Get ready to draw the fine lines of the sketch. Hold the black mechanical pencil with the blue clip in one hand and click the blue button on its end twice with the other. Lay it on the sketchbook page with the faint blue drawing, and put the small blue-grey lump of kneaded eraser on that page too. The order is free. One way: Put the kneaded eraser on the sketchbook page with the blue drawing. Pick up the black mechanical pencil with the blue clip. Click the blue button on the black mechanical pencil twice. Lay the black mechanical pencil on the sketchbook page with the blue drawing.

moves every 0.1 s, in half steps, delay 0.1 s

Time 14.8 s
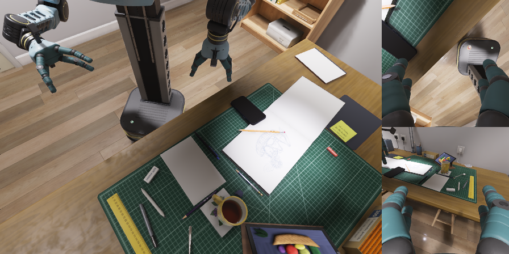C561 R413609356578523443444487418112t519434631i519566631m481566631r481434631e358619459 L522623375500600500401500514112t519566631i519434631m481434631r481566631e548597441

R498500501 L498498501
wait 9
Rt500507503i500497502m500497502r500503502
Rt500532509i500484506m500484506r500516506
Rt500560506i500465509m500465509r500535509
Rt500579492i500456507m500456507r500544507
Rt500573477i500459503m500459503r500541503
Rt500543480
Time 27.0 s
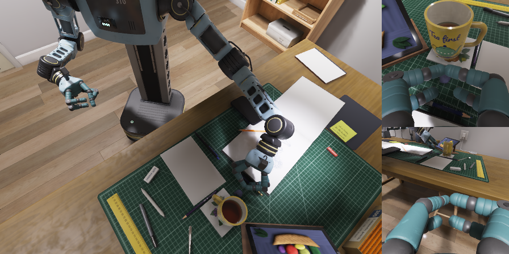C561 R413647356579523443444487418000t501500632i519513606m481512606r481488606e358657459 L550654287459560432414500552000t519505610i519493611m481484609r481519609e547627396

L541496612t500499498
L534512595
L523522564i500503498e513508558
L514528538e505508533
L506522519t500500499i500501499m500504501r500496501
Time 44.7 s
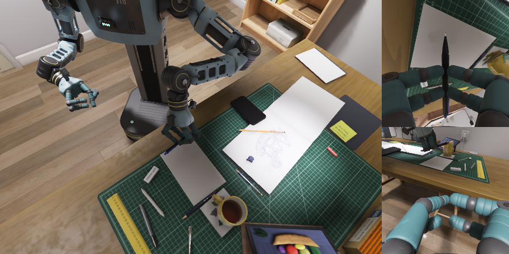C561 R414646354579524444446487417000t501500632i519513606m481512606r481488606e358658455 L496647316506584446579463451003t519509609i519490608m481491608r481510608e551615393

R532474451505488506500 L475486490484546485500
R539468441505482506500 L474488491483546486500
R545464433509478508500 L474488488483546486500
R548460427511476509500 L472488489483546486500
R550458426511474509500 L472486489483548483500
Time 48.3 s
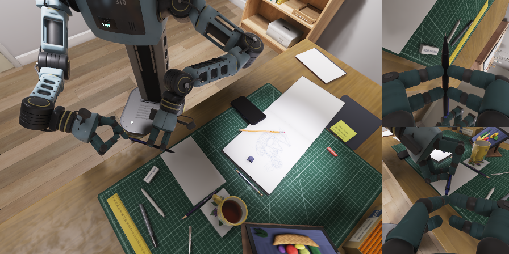C561 R454632314588547494494500400000t501500632i519513606m481512606r481488606e380629385 L477639307469566432499428430003t519509609i519490608m481491608r481510608e553612393

Rt500501500
hold
hold
hold
R492498507
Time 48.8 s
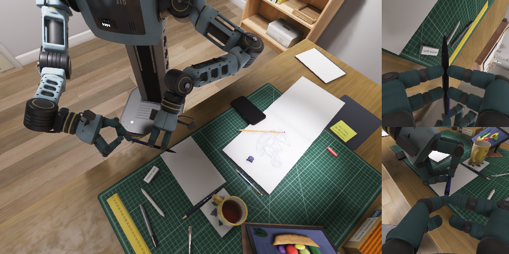C561 R456632313588547494493500400000t501501632i519513606m481512606r481488606e380629385 L478639307469566432499428430003t519509608i519490608m481491608r481510608e553612393

R482496507
R475494508t500499501
R475494508
R482494507
R491496505
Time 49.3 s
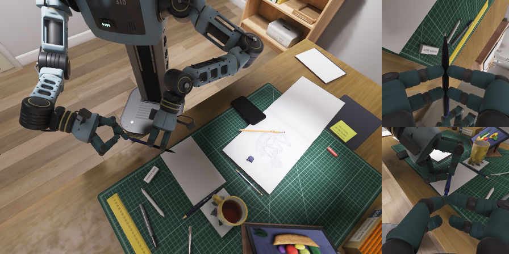C561 R453631314588547494493500400000t501500633i519513606m481512606r481488606e378630386 L477639307469566432499428430003t519509608i519490608m481491608r481510608e553612393

R506500500
R517502498t500500499
R523504496
R523504496
hold
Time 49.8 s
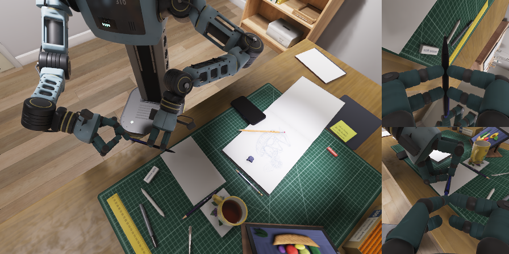C561 R455632314588547494494500400000t501500632i519513606m481512606r481488606e380629385 L478639307469566432499428430003t519509608i519490608m481491608r481510608e553612393

Rt500501500
hold
hold
R497498505
R485496507t500499501 L497498505
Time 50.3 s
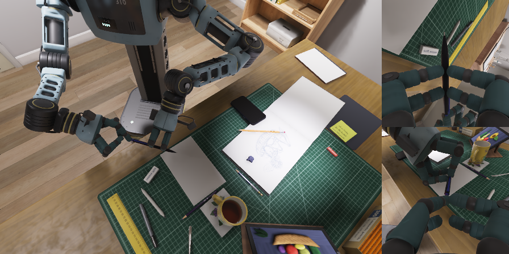C561 R456632313588547494493500400000t501501632i519513606m481512606r481488606e380629385 L478639307469566432499428430003t519509608i519490608m481491608r481510609e553612393

R465490511 L505500506502500499500
R443486517 L521502506504496499500
R418480528 L548506507507492499500
R400476541 L575508507513486500500
R391472551 L603512509520478502500
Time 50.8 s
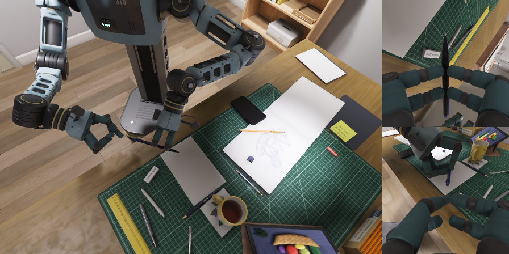C561 R448630316588547494493500400000t501500633i519513606m481512606r481488606e376631386 L482640307471568433501430429003t519509608i519490608m481491608r481510608e554611395

R390468560 L624516512525470502500
R402470558 L637520512530466504500
R416474553 L642520512531462502500
R437482541 L639520512534462503500
R457488529 L637518512535460501500
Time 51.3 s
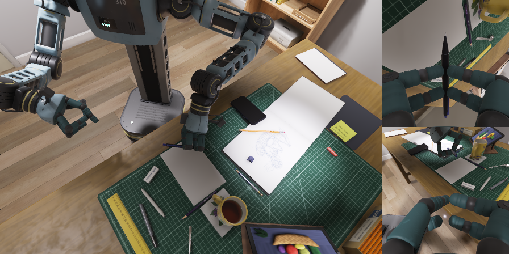C561 R428624326588547493493499400000t501500633i519513606m481512606r481488606e362638394 L509644309483580442519445419003t519509608i519490608m481491608r481510608e560599405

R473494518 L631518512537460503500
L630516510537460503500
L627516510537460503500
L625516511535460501500
L625518511535460501500
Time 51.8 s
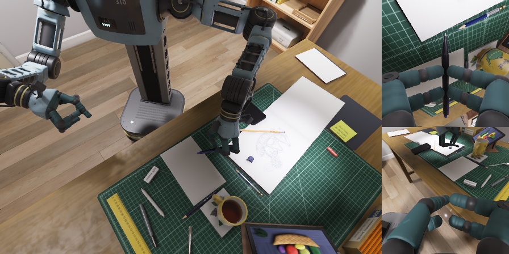C561 R425623328588547494493500400000t501500633i519513606m481512606r481488606e360638395 L535648311494591460542466416003t519509608i519490608m481491608r481510608e561597406

L628520511535460501500
L633520510535460501500
L635522510535460501500
L639524512533462501500
L639528512530464501500
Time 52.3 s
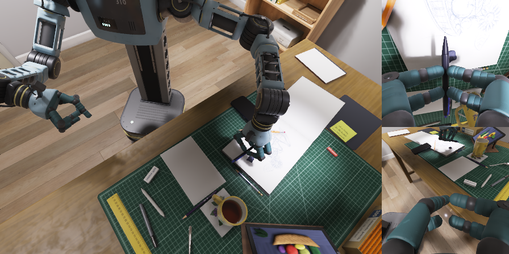C561 R425623328588547494493500400000t501500633i519513606m481512606r481488606e360638395 L561652313499598481564486424003t519509608i519490608m481491608r481510608e558603400

L624536512530468501500
L598546510528470499500
L559554507524476500500
L528554505517484498500
L508546503
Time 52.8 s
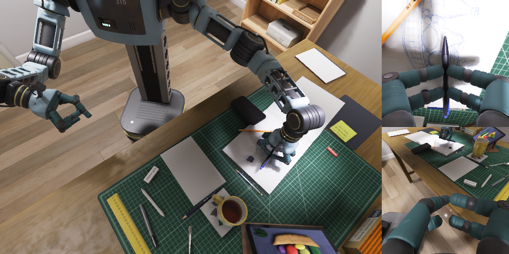C561 R425624328588547494493500400000t501500633i519513606m481512606r481488606e360638395 L579661314499600498577500436003t519509608i519490608m481491608r481510608e550607387

L500536503505496496500
L498524504t500499500i500502499r500496497
hold
hold
hold
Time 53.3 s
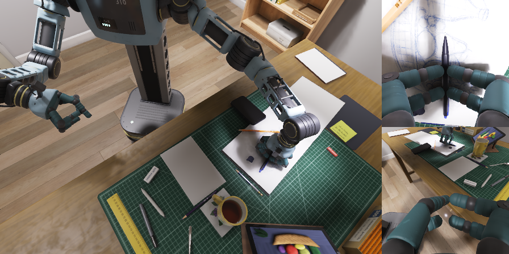C561 R425623328588547494493500400000t501500633i519513606m481512606r481488606e360638395 L579666315500600500578500438003t519510609i519490609m481491608r481510608e548609385

Lt500498499
hold
Lt500499499m500502499r500497498
Lt500499500i500501500m500501500r500499500
Lt500501500i500499500m500499500r500501500
Lt500504500i500497500m500497500r500503500
Lt500506500i500495500m500495500r500505500
Lt500508500i500491500m500491500r500508500
Li500494500m500493500r500506500
Lt500505500i500495500
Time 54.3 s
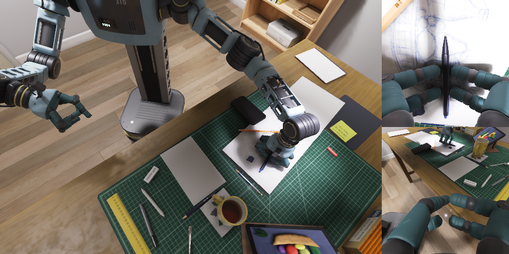C561 R425623328588547494493500400000t501500633i519513606m481512606r481488606e360638395 L579666315500600500578500438018t519517609i519483609m481483609r481517609e548609385

L498496501i500498500
L498488501i500499500
L497474503t500507501i500494501m500493501r500507501
L495454507499500498500t500507502i500492502m500492502r500508502
L493436511495500497500e526476530
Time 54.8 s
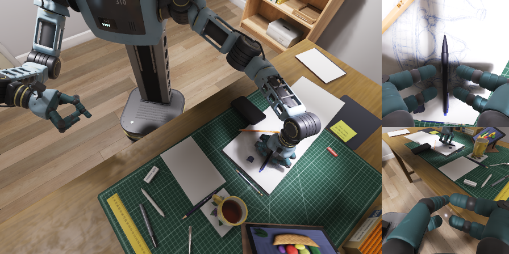C561 R425624328588547494493500400000t501500633i519513606m481512606r481488606e360638395 L579664315500600500578500438028t519523609i519479609m481479609r481521609e548609385

L489430518485500489500t500502501
L484430524473500481500
L478438529465500475500
L475442532461500473500
L471446530460502471500
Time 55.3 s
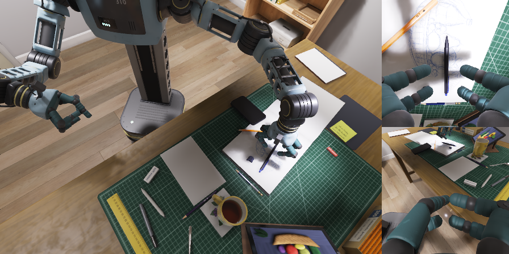C561 R425623328588547494494500400000t501500633i519513606m481512606r481488606e360638395 L578651318514598484577479440037t519526611i519474611m481474610r481526610e560599403

L469450532460502471500
L471452530462502474500
L474456531468502478500
R500498503 L478464527476502484500
L483472520482502489500
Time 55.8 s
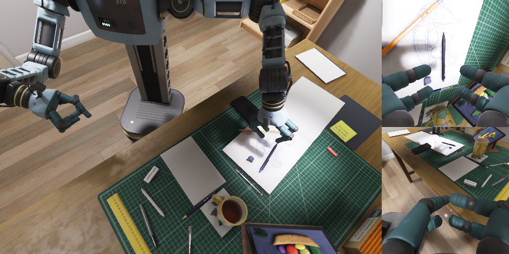C561 R425623328588547494494500400000t501500633i519513606m481512606r481488606e360638395 L574642323530587462571453447037t519526611i519474611m481474610r481526610e563582420

L489482512
hold
L497494503497500500500
hold
hold
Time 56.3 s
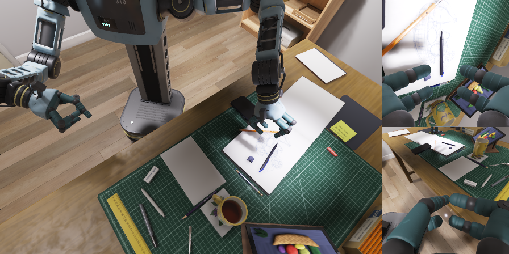C561 R425623328588547494493500400000t501500633i519513606m481512606r481488606e360638395 L572640324532585458569449449037t519526611i519474611m481474610r481526610e562579422

hold
hold
hold
hold
hold
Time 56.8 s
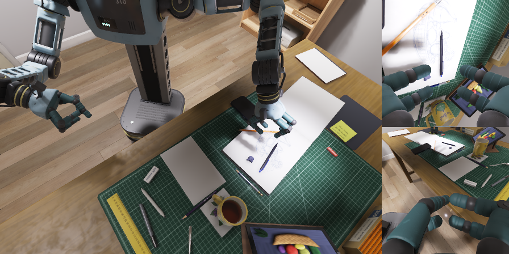C561 R425623328588547494493500400000t501500633i519513606m481512606r481488606e360638395 L572640324532585457569449450037t519526611i519474611m481474610r481526610e562579422

hold
hold
hold
hold
hold
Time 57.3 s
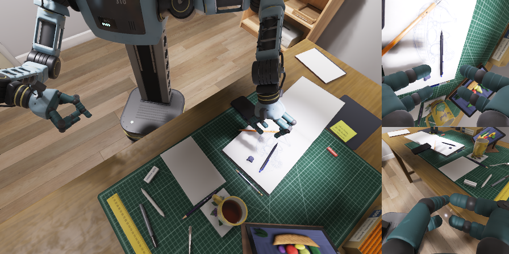C561 R425623328588547494493500400000t501500633i519513606m481512606r481488606e360638395 L572640324532585457569449450037t519526611i519474611m481474610r481526610e562579422

done
